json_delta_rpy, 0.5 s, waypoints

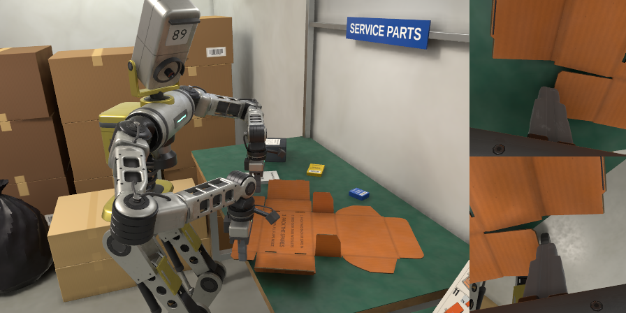R 342 -250 845, 0 0 -100, 6 -100 0, 0. L 321 149 844, 0 1 -100, 6 -100 -1, 0. Base. Camera 522 -1091 1469, -20 91 -37, 98 21 -4

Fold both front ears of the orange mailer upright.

{"right": {"position": {"x": -0.1, "y": 1.0, "z": -28.7}, "rotation": {"roll": 6.5, "pitch": 0.8, "yaw": 0.0}}, "left": {"position": {"x": 0.3, "y": -1.0, "z": -27.6}, "rotation": {"roll": -6.7, "pitch": -0.7, "yaw": 0.0}}}
